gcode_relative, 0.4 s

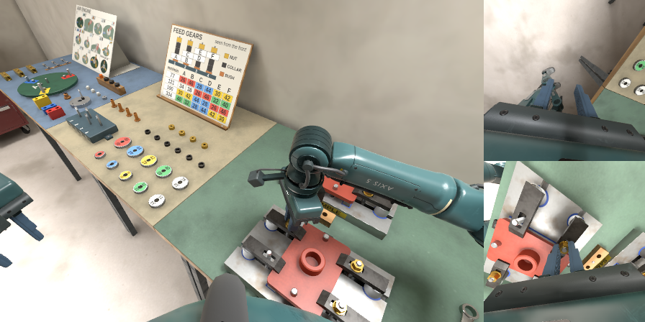R 392 -129 950, 0 0 -100, 100 9 0, 16. L 319 356 1032, 0 0 -100, 86 -52 1, 41. Base. Camera 112 -4 1406, 72 -4 -69, -5 -100 0

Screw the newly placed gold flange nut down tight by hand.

T1 G91 G1 X0.1 Y0.4 Z-0.1 A-0.2 B0.0 C-1.4 S7.0
